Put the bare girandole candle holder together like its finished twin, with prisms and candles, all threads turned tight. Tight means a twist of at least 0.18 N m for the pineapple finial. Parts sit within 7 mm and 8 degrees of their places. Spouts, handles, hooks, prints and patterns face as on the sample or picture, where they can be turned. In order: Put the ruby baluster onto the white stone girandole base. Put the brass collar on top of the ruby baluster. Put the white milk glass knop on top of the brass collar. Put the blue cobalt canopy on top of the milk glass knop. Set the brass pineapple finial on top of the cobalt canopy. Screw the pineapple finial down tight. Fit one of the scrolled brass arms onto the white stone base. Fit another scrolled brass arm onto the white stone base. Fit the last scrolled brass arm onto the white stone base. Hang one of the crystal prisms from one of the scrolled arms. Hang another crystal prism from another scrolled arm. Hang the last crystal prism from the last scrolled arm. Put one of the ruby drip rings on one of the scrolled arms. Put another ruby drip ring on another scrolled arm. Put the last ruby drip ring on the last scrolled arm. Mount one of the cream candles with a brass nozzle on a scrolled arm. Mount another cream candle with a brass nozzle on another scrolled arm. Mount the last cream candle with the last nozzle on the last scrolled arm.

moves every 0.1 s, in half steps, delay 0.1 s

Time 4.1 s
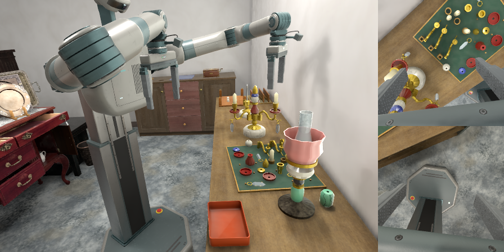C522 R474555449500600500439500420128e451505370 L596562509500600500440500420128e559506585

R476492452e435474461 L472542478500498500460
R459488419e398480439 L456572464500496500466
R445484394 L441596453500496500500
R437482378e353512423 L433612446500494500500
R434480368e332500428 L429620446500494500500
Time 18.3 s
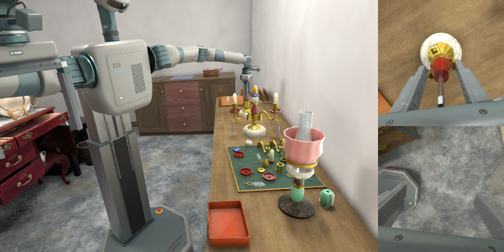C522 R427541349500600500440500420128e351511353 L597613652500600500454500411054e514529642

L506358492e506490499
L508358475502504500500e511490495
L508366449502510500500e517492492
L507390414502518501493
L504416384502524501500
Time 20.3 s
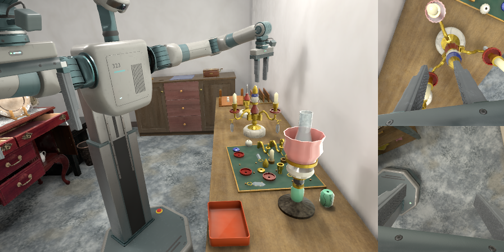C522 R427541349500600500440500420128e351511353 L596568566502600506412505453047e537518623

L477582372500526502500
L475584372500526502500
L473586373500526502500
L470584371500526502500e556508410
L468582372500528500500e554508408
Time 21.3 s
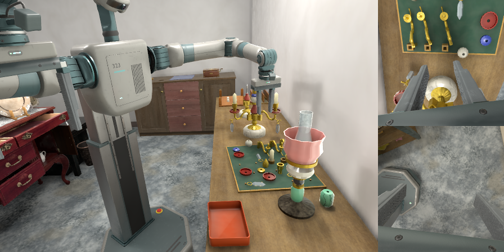C522 R427541349500600500440500420128e351511354 L587599516503600509401504487047e558521590

L459578374500528502500e533532376
L457578375502528501500e528534372
L455580375502528501500e522534365
L453580376502526501500
L453582378502526501500
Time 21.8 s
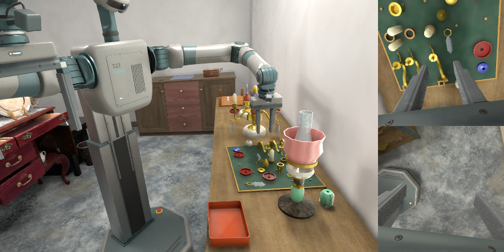C522 R427541348500600500440500420128e351512354 L579615492503599511400502505047e565527567

L453584384500524502500
L455588392500524502500
L461580409500520502500
L470568429500516500500
L478548454500510500500
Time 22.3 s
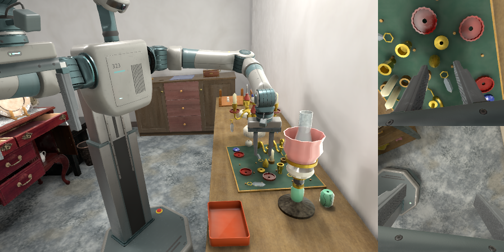C522 R427541348500600500440500420128e351511354 L571631470503599512402500521047e565537542

hold
hold
hold
hold
hold
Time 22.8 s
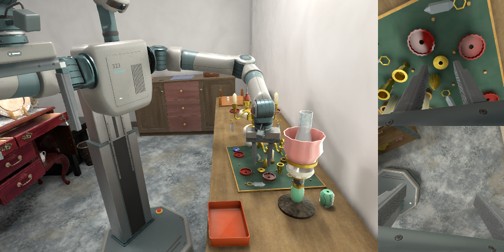C522 R427541348500600500440500420128e351511354 L568637464503599512403500526047e564541536

hold
hold
hold
L501500506
hold
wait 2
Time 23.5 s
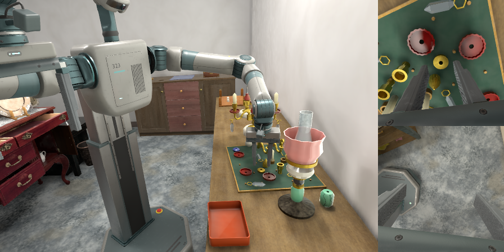C522 R427541348500600500440500420128e351511354 L568637464504599512403500526047e564541536

hold
L499520506
L500540510498500500500e496520499
L500550510e495524495
L500546510
L501530506
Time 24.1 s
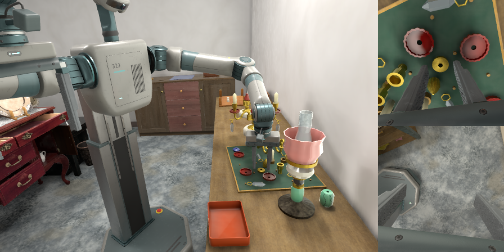C522 R427541348500600500440500420128e351511354 L568642465503599512403500526047e563543536

hold
hold
hold
L499498502500500500460
L499498502500500500460
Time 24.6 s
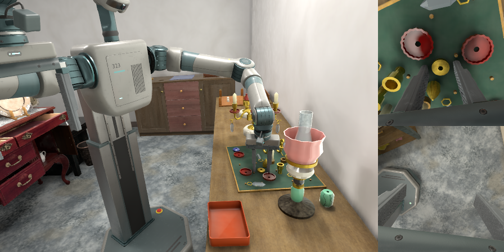C522 R427541348500600500440500420128e350511354 L569646465503599512403500526047e563545536

L499498502500500500469
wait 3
L498474500
L497446503
L494412516
L489394540
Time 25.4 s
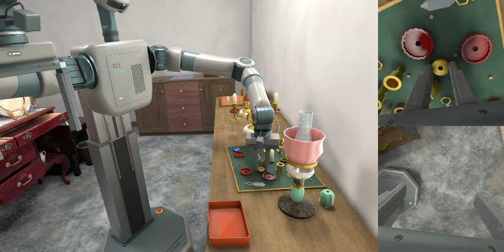C522 R427541348500600500440500420128e350511354 L568643465503599512403500526030e563544536

L487394573
L489404604e511442604
L492416626e506446622
L496424635e498450632
L497428639e490456634
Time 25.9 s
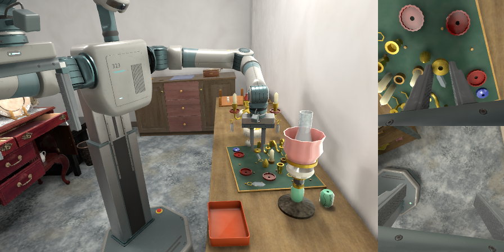C522 R427541348500600500440500420128e350511354 L567626475504599511403501526030e566533552

L497428639e482456636
L499424636
L499422636500498502500
L500420634
L500420634
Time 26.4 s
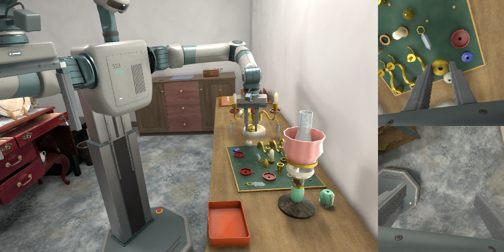C522 R427541348500600500440500420128e351512354 L567611503504599511403501526030e562524579

L502418633
L504418633
L506418632502498500500
L507416630
L508418632
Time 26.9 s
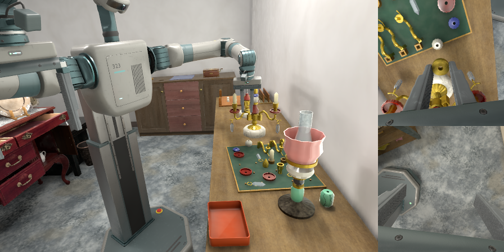C522 R427541349500600500440500420128e351512353 L567595529503599511403500525030e551520605

L510420631
L513426635
L516436638
L519450644
L520464648
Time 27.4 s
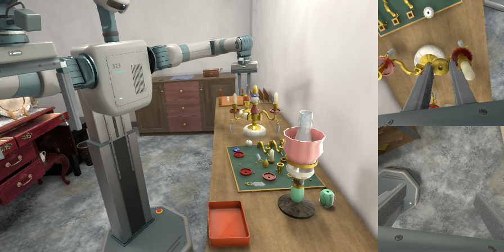C522 R427541349500600500440500420128e351512353 L570581554503599511403501524030e535521625

L525476650502498500500
L527488652
L529498651502498500500e424526552
L531506651e431526544
L533510649e435528539
